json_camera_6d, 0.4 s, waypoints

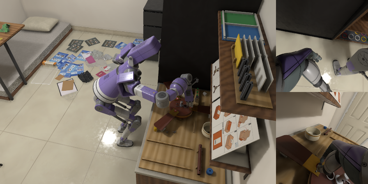R 423 102 1720, 24 70 67, -7 70 -71, 6, tips 15 32 125, 16 61 126, 7 43 74, -10 40 66. L -36 -6 2471, -58 81 5, -66 -43 -62, 96, tips 15 12 123, 21 -106 124, 4 -106 125, -13 -107 122. Base. Camera 2181, -1 -71 -71
{"right": {"position": [0.423, 0.102, 1.720], "rotation": [0.968, -0.122, -0.219, -0.071, 0.703, -0.708], "gripper": 0.006, "thumb": [0.015, 0.032, 0.125], "index": [0.016, 0.061, 0.126], "middle": [0.007, 0.043, 0.074], "ring": [-0.010, 0.040, 0.066]}, "left": {"position": [-0.036, -0.006, 2.471], "rotation": [0.479, 0.393, -0.785, -0.659, -0.429, -0.617], "gripper": 0.096, "thumb": [0.015, 0.012, 0.123], "index": [0.021, -0.106, 0.124], "middle": [0.004, -0.106, 0.125], "ring": [-0.013, -0.107, 0.122]}, "base": [0.000, 0.000, 0.000]}

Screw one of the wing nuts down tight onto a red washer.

{"right": {"position": [0.425, 0.095, 1.710], "rotation": [0.783, -0.535, 0.318, 0.610, 0.558, -0.563], "gripper": 0.003, "thumb": [0.016, 0.034, 0.124], "index": [0.015, 0.061, 0.125], "middle": [0.007, 0.043, 0.074], "ring": [-0.010, 0.040, 0.066]}, "left": {"position": [-0.036, -0.007, 2.471], "rotation": [0.479, 0.393, -0.785, -0.659, -0.429, -0.618], "gripper": 0.096, "thumb": [0.015, 0.012, 0.123], "index": [0.021, -0.106, 0.124], "middle": [0.004, -0.106, 0.125], "ring": [-0.013, -0.107, 0.122]}, "base": [0.000, 0.000, 0.000]}
